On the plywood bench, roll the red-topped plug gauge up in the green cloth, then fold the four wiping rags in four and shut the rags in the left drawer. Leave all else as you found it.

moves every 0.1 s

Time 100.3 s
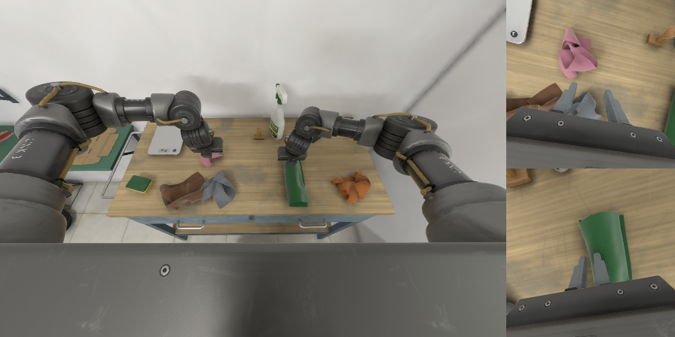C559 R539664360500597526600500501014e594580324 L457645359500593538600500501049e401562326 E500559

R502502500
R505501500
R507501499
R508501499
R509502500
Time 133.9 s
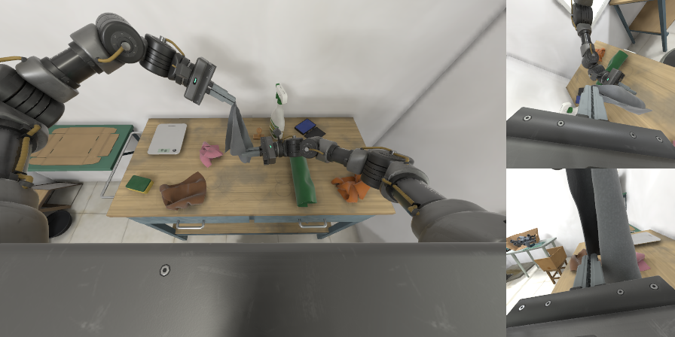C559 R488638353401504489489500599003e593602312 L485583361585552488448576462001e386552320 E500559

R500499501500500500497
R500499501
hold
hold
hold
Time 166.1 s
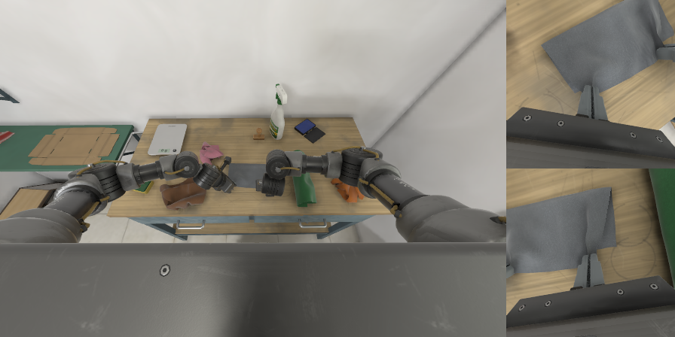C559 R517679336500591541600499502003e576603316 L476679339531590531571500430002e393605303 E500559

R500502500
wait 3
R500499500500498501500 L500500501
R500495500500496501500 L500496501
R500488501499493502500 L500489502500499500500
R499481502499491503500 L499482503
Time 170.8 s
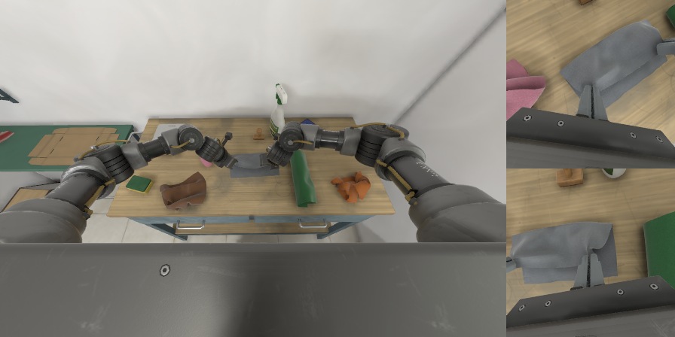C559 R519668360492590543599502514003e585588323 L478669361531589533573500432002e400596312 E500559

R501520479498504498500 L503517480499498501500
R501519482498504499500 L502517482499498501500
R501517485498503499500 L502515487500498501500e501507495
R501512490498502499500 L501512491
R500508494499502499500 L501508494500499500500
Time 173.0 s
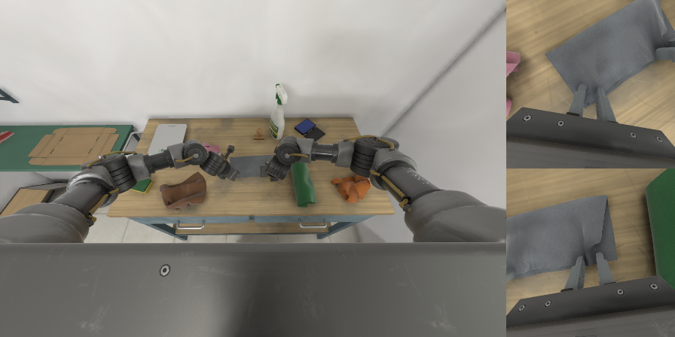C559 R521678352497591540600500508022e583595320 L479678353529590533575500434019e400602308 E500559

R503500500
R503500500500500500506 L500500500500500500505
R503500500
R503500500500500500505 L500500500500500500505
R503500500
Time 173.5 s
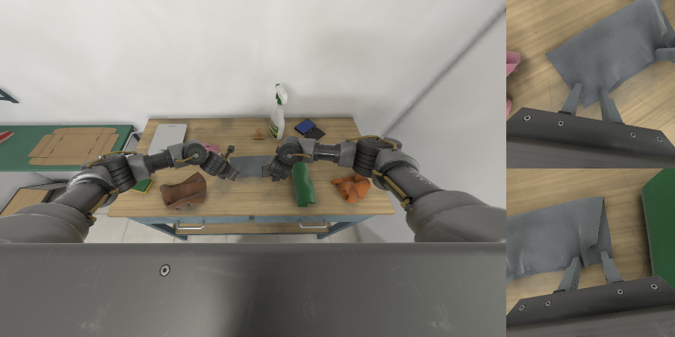C559 R522678352497591540600500508038e585595319 L479678353529590533575500434034e401602308 E500559

R503500500
R503500500
R503500501
hold
R501499500 L500499500
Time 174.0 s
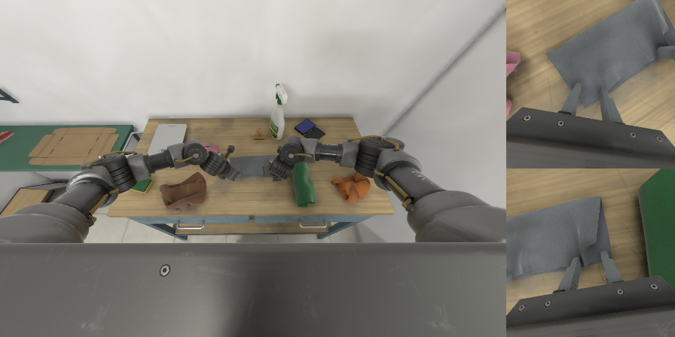C559 R524678353497591540600500508038e586595319 L479678353529590533575500434034e400602308 E500559

R500497500e500496503 L500497500
R500494500 L500494500
R500489500 L500489500
R500484500 L500484500
R500478500 L500478500
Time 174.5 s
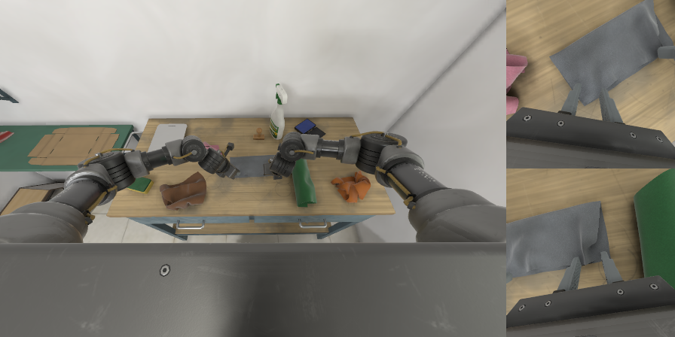C559 R524673353497591540600500508038e586593320 L479673353529590533575500434034e400601309 E500559

R500475500 L500475500
R500475500 L500475500
R500479500 L500478500
R500487500 L500486500
hold
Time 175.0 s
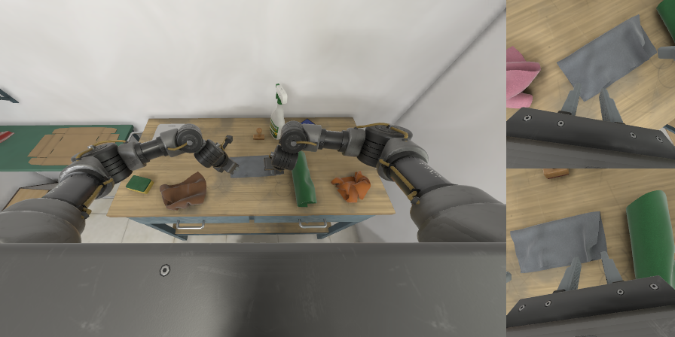C559 R524663353497591540600500508038e586588323 L479663353529590533575500434034e399596312 E500559

hold
R500500500
hold
R502499500500499500500 L498498498
R504497500500498499500 L495495495502502501500
R509493499501495498500e508488503 L489491490504504503500
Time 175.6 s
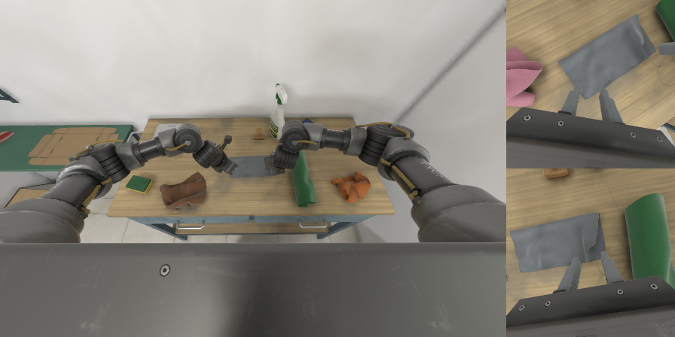C559 R525662353497591540599499510038e587587323 L477662352528590534574502433034e398595312 E500559

R514489498502491497500e513479505 L482487483506506504500
R521485498503488495500e521474505 L473484477508507506500
R527482497503485494500e527475501 L468482470509510507500
R531479496503483493500e531471499 L465482466510511508500
R532480495503482493500e534471496 L464484463511511509500
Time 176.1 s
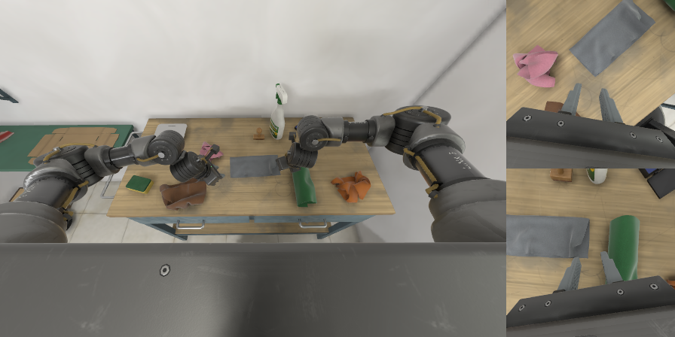C559 R537654351495590544594489533038e598575324 L463653338524587543562521424034e385591307 E500559

R533481494503482493500 L465487462512511509500
R533483493503482493500 L466491462511512508500
R530486493503483494500 L471495465510510507500
R526489494503485494500 L476498469508508506500
R521492495502488495500 L482500473507507505500
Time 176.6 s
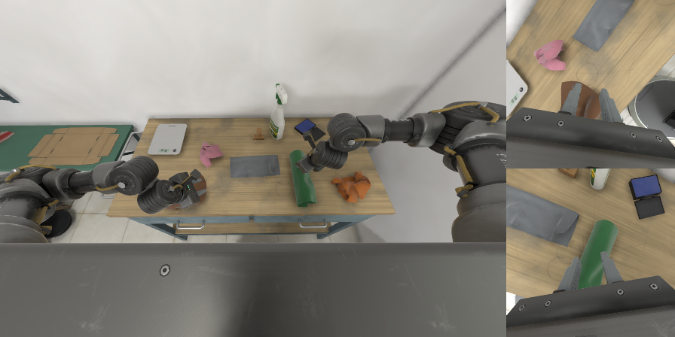C559 R552646348492588547578477558038e616567318 L448650321522581554544541420034e369591292 E500559

R518494496502490496500 L485501476506507504500e471519434
R514496496501492497500e519501486 L488501481505505504500e477523429
R510497496501494498500 L492501485504504503500e488527429
R508497497501495498500 L493501488504503502500e497529424
R508497497501496498500 L494501489504503502500e503529424
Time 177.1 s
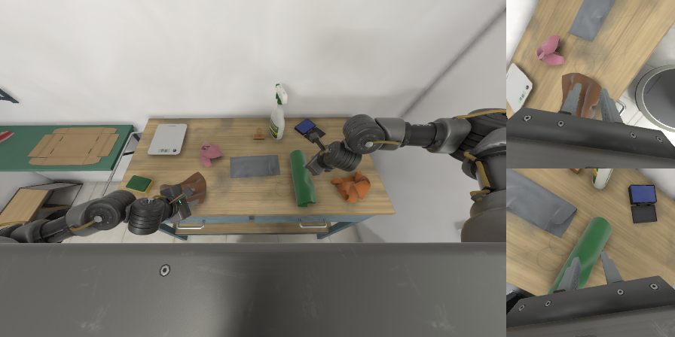C559 R558644347490587548569472566038e624566311 L443651312522579557535549420034e361603259 E500559

R508497497501496498500 L492501489504503502500e510526425
R508498497501495498500 L492502489504503502500e515522429
R510498496501494498500 L491503486504503502500e521520425
R512497495501493498500 L489506481505504503500e528517415
R515495493502492497500 L486509476507504504500e531508411
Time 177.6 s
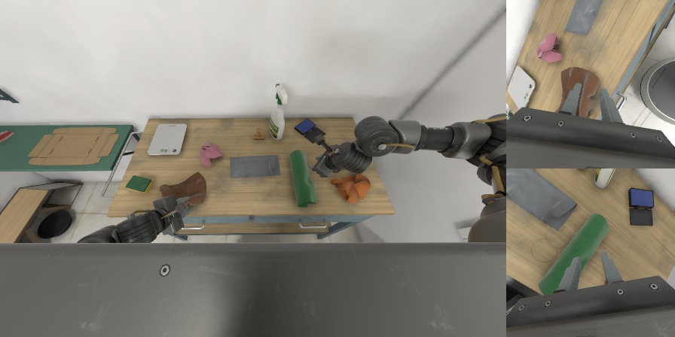C559 R563643344488587548561468572038e630565306 L439653304523576561527555421034e368612223 E500559

R516495492502490496500 L484512473508505505500e531497417
R519494490502488495500 L482516467508506506500e532486419
R523494488503486495500 L480521462509507507500e530477423
R526494486503485494500 L479527459510508507500e525471434
R529494484503484494500 L481530460510508507500e518472451
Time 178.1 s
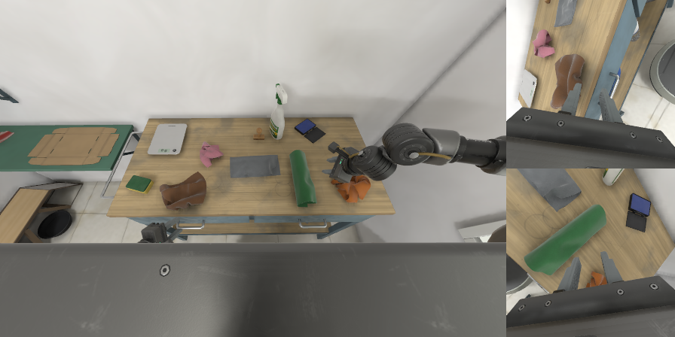C559 R574640339485586549540460582038e642563293 L429663286524569568511568428034e380603186 E500559

R532494483503483494500 L483534464508507506500e514479467
R536496482503482494500 L486538470506506505500
R541498482504482493500 L490541482504504503500
R544500483504483493500 L495542495
R542502485503486495500 L497539509
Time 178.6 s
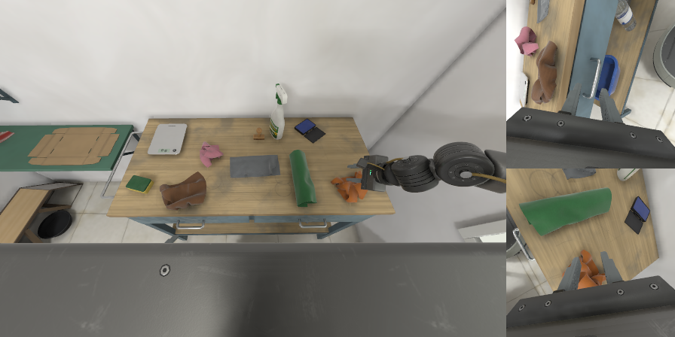C559 R594639330481585549509452587038e656558266 L424683277525565572501574433034e386601178 E500559

R535502488502489496500 L499534517500500500500
R525502492501492497500 L499524517
R516502495501495498500 L500516512
R508501497 L499507506
hold
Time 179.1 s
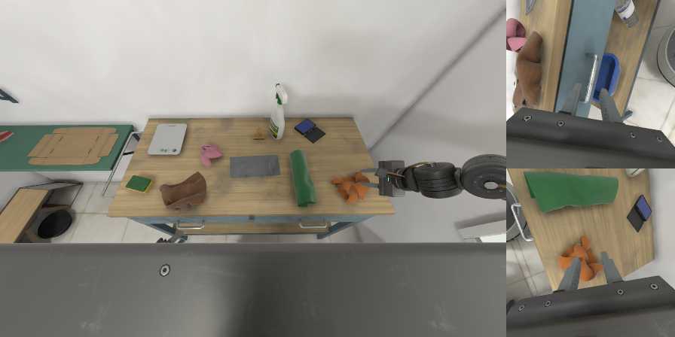C559 R603640327479585549499450587038e659554253 L424692282525564572501574433034e389610184 E500559

hold
hold
L500500500
hold
hold
L501503503
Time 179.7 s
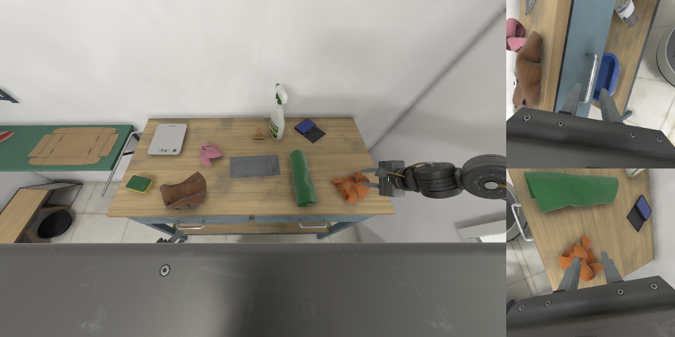C559 R603639327479585549499450587038e659554253 L424692282525565572501574433034e388610184 E500559

L502507507500500500496
L503513513
L505519518500500500493
L506521521
L506520521
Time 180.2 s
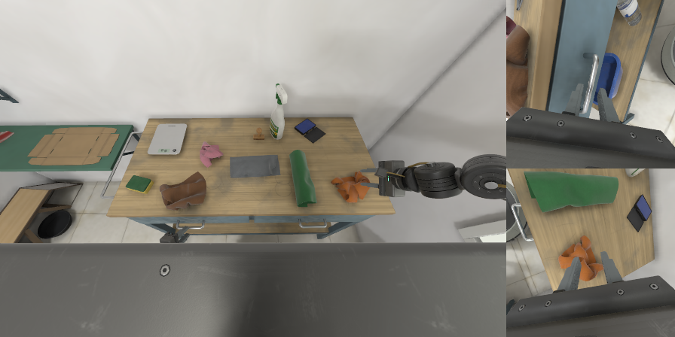C559 R603639327479585549499450587038e659554253 L426700290525564572501574433027e392617191 E500559

L505516518
L504512513
L503507508
L502504504
hold
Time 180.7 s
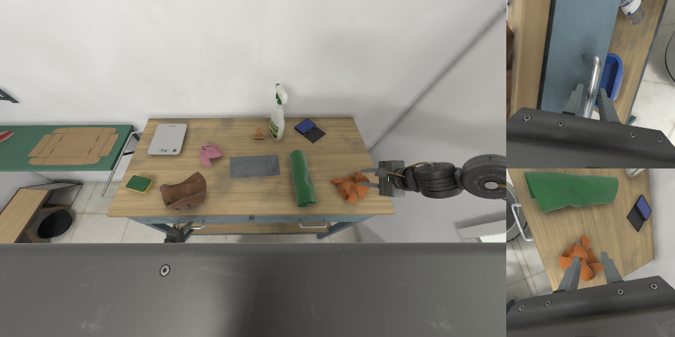C559 R603639327479585549499450587038e659554253 L428705295525564572501574433027e395622197 E500559

hold
hold
L500500500500500500473
hold
hold
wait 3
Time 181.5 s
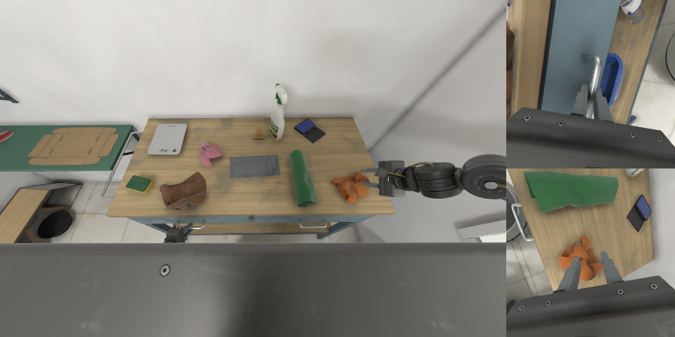C559 R603640327479585549499450587038e659554253 L428705296525564572501575433011e395622197 E500559

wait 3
L500501498
L500501496
L500501494
L500501492
L500501490
L500501488
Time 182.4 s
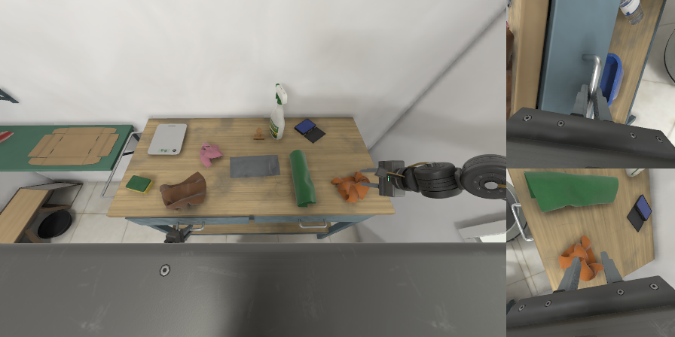C559 R603640327479585549499450587038e659554253 L428705293525564572501575433011e395621195 E500559

L500501486
L500501485
L500501483
L500501481
L500501479
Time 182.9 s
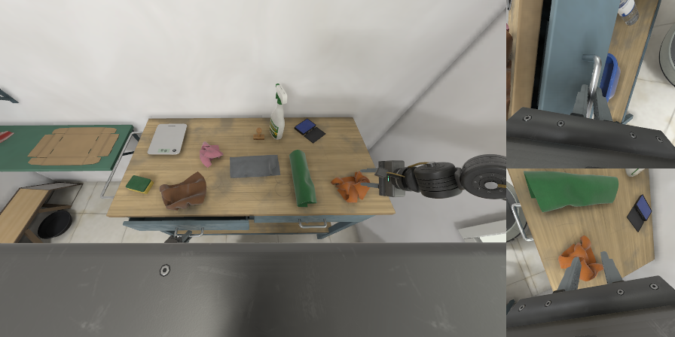C559 R603640327479585549499450587038e659554253 L428705286525564572501575433011e395619190 E500559

L500501478
L500501476
L500501474
L500501473
L500501471
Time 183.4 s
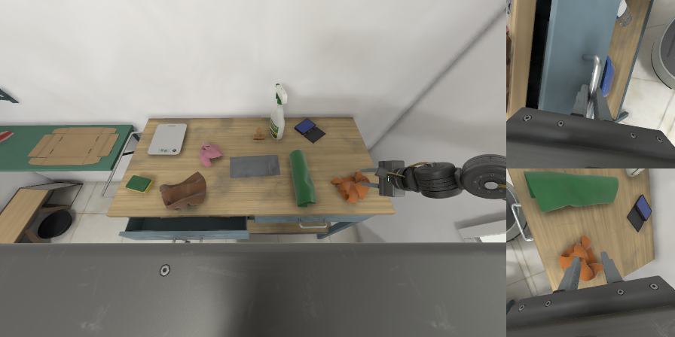C559 R603640327479585549499450587038e659554253 L428705275525564572501575434011e395614184 E500559

L500501470
L500501470
L500501469
L501501469
L501500469
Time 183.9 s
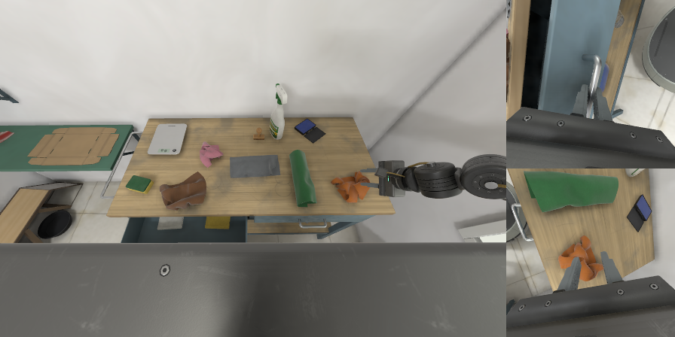C559 R603640327479585549499450587038e659554253 L428705262525564573501575434011e396608176 E500559

L501500470
L501500470
L501500472
L501500473
L501500476
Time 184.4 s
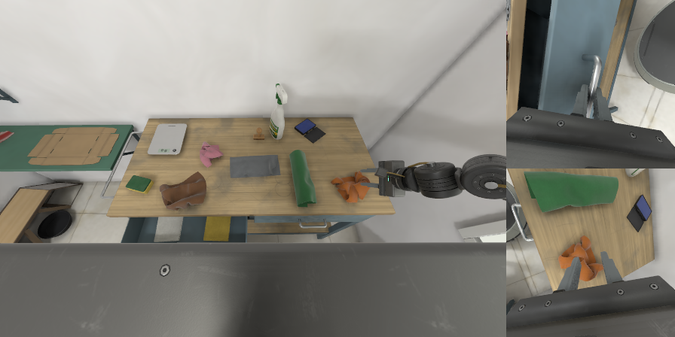C559 R603639327479585549499450587038e659554253 L429705247525564572501575434011e398602171 E500559

L501500478
L501500480
L501500480
L501500482
L501500484
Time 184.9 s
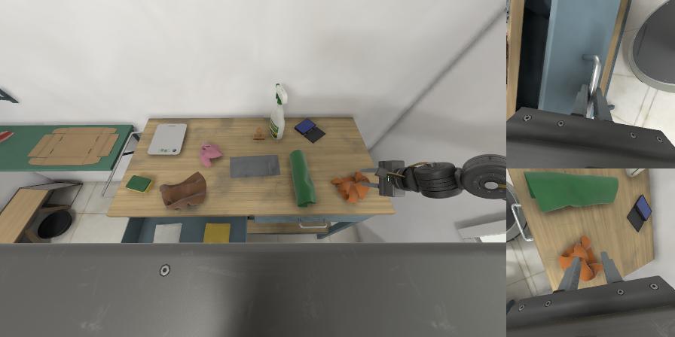C559 R603639327479585549499450587038e659554253 L429705237525564572501575434011e400599168 E500559

L501500486
L501500488
L501500490
L501500492
L501500493
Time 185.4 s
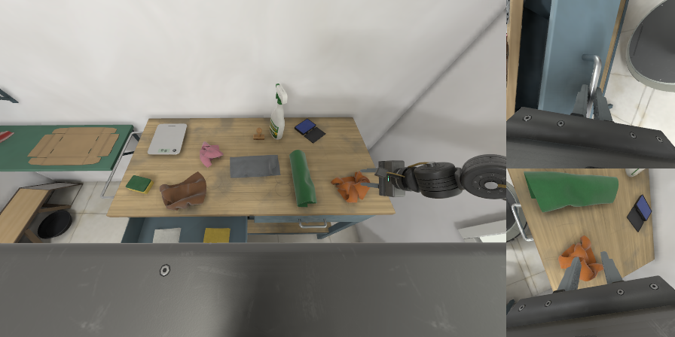C559 R603639327479585549499450587038e659554253 L429705232525564572501575433011e400597166 E500559

L501500495
hold
L501500498
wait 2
L501500499499500500504
hold
L501500499500500499511
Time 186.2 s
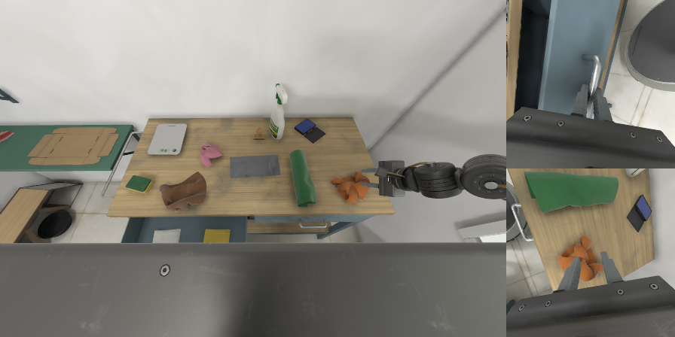C559 R603639327479585549499450587038e659554253 L429705231525565572500574433011e401597166 E500559

L501500499500500499500
hold
R500500500
L498498497500500500506
L496495492
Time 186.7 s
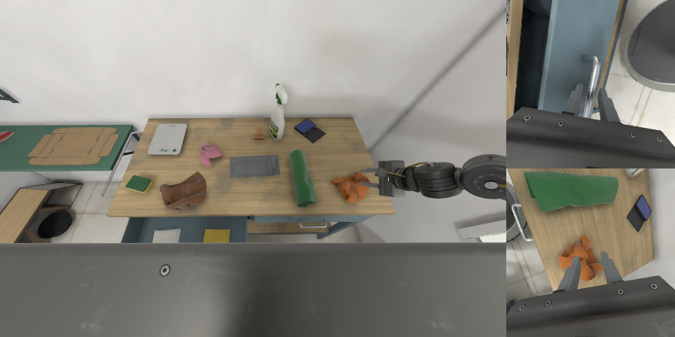C559 R603640327479585549499450587038e659554253 L429704230525564572501574433028e400597166 E500559

L495490486
L494484485
L496473489e477476498
L500459496e449475516
L502450501500500500503e437477529
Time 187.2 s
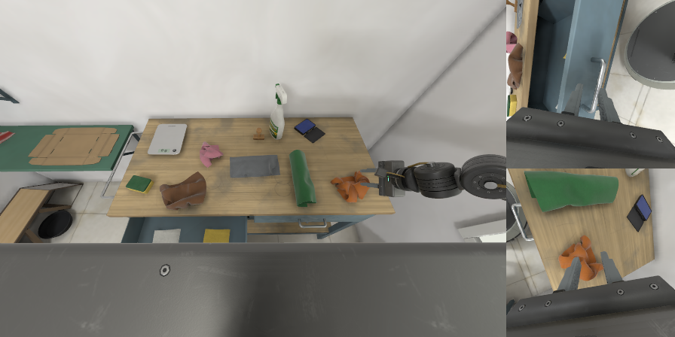C559 R603640327479585549499450587038e659554253 L427691225526565572501574433028e390587166 E500559

L501448504e444480532
L500457513500499500504e457488531
L500471527e468501532
L499485542501500500500e473512536
L498492554e476518541
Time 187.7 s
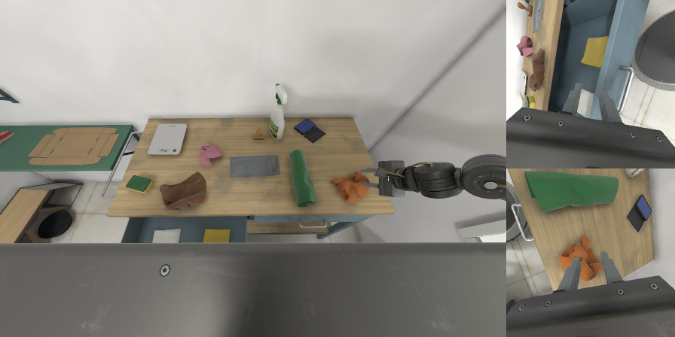C559 R603640327479585549499450587038e659554253 L427675237525565572501574433032e368584182 E500559

L497495559e481517539
L497496560e486515534
L498496560
L499495559
L499493559
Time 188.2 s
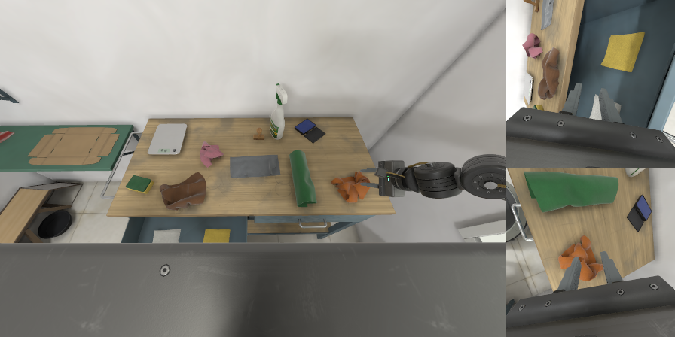C559 R603640327479585549499450587038e659554253 L426673267525565572501574433032e361591199 E500559

L499491559
L502486557498498498503
L507479553495495496500
L514474550492492494504
L519471546489489492500
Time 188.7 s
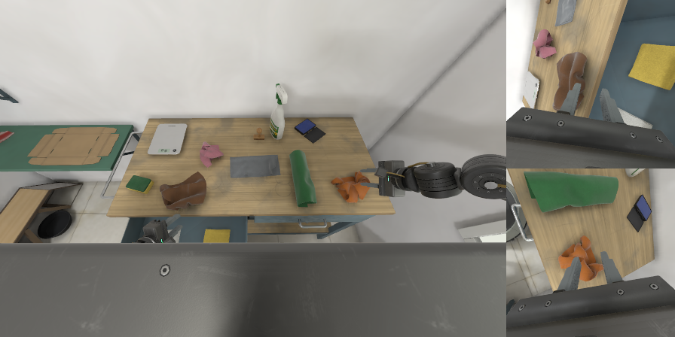C559 R603640327479585549499450587038e659554253 L430664294523569569511568428036e359598214 E500559

L521473540488489491500
L521476535488489491500
L520481529489490492503e496504560
L516486523491492494500e495496558
L512492516493494496500e494489556
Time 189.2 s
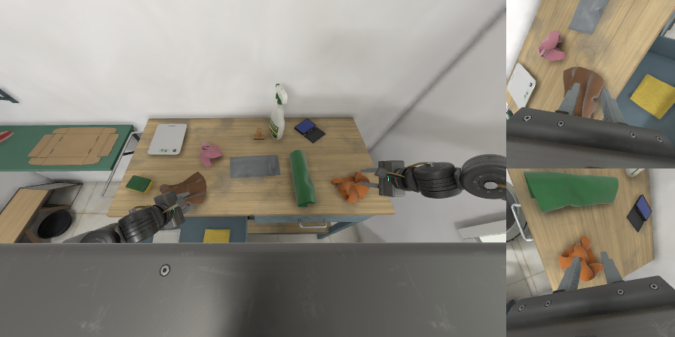C559 R603640327479585549499450587038e659554253 L439653310522577560532552421039e358603239 E500559

L511496512494496496500e494484557
L511497511495496496500e497479564
L510498511494496496500e501476571
L511499513494495496503
L512502517493495496500
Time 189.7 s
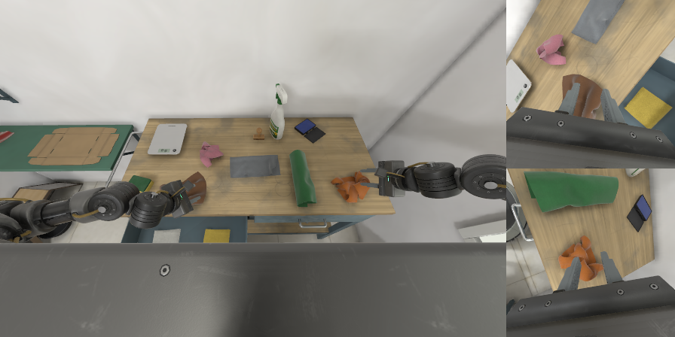C559 R603640327479585549499450587038e659554253 L445651317522580556543544421039e359595271 E500559

L515504520492494496500e527479573
L516504521492494496500e530482560
L522505524490493495503e535486554
L531506531489491494500e541489552
L540507537488489492503e546494547
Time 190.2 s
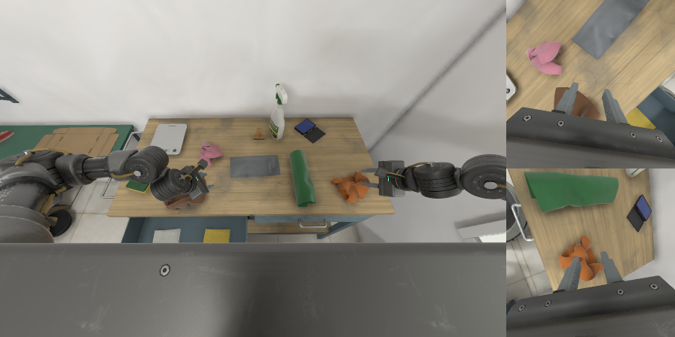C559 R603640327479585549499450587038e659554253 L457652331524585547556528422049e375587301 E500559

L544508538487488492500
L545508537487488492504
L545508534487488491500
L541509530488487492500
L536509526490485494500
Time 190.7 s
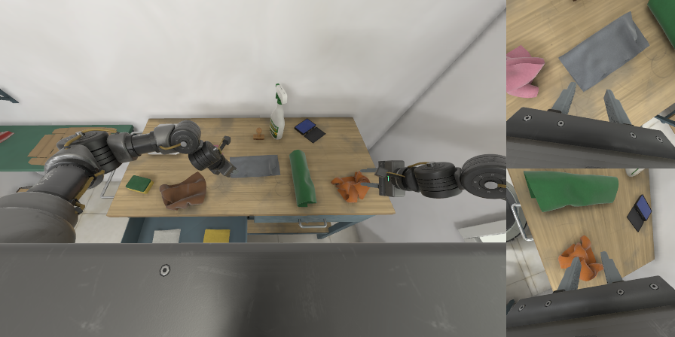C559 R603639327479585549499450587038e659554253 L478657348527590534575503434052e396587316 E500559

L530510522492483497500
L528512520493481500500
L526513519493480502500
L524514518493480503500
L521515516493481503500
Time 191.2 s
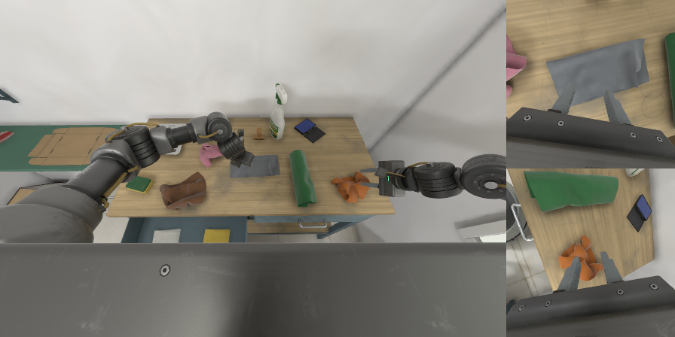C559 R603640327479585549499450587038e659554253 L491663358515595529592497462052e419590322 E500559

L520517514494481503500
L518518512494480502500
L516519509494480502500
L514518507494482502500
L512517505494484502500
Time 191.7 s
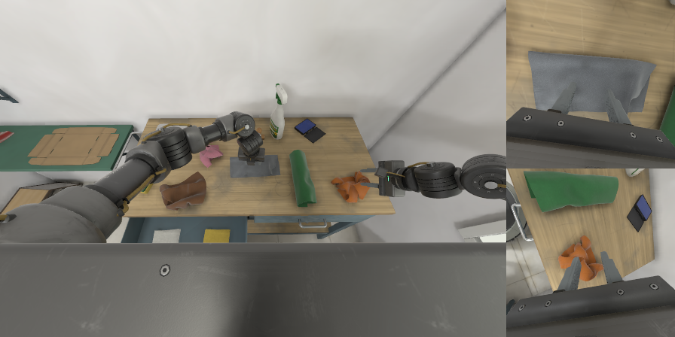C559 R603640327479585549499450587038e659554253 L500673363503598521600498494052e442591323 E500559

L508514502495487502500
L504510500497491502500
L502505499499495501500
L500502499500498500500
L500500500500499500500
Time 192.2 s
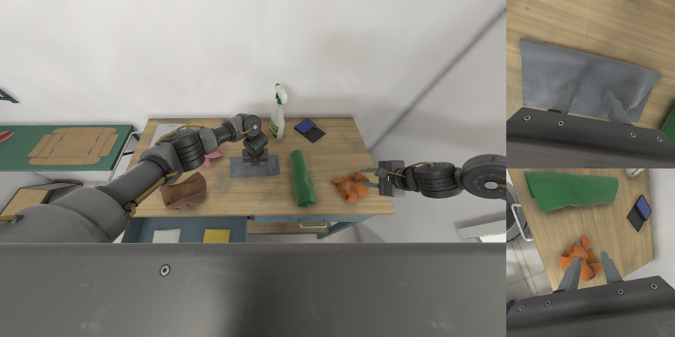C559 R603640327479585549499450587038e659554253 L502676364499599517600500506052e452591321 E500559

hold
hold
L499501500
L498505500
L497509499
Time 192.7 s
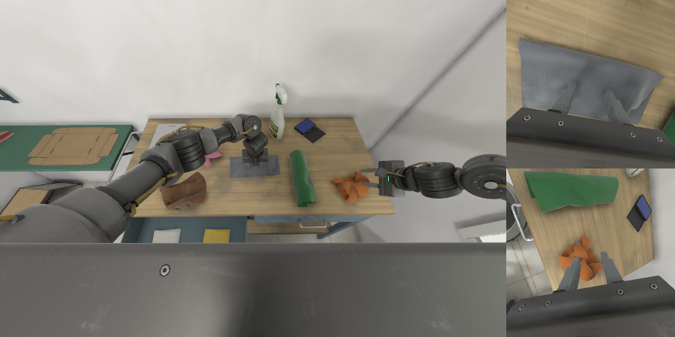C559 R603640327479585549499450587038e659554253 L501677364499599517600500506052e452591321 E500559

L498509499
L499505500
L499504500
hold
L499503500
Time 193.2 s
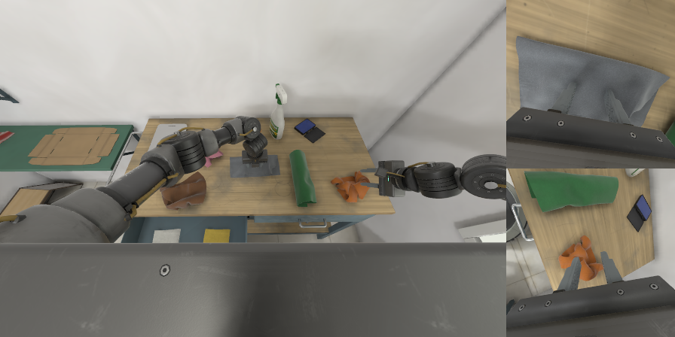C559 R603640327479585549499450587038e659554253 L501679364499599517600500506052e452592321 E500559

hold
hold
L499502500500500500497
hold
hold
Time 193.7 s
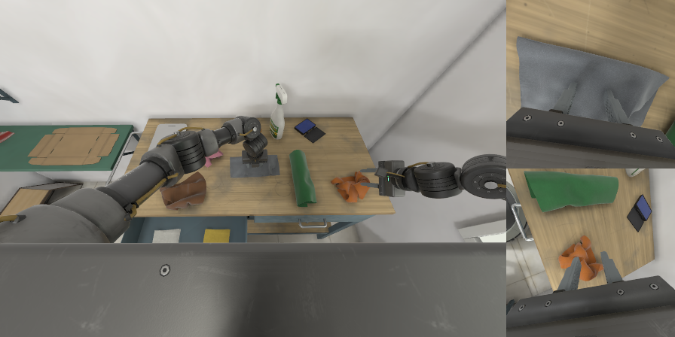C559 R603640327479585549499450587038e659554253 L501679364499599517600500506050e452592321 E500559

L500503501500500499497
L500503501500500499495
hold
L500503500500500500495
hold
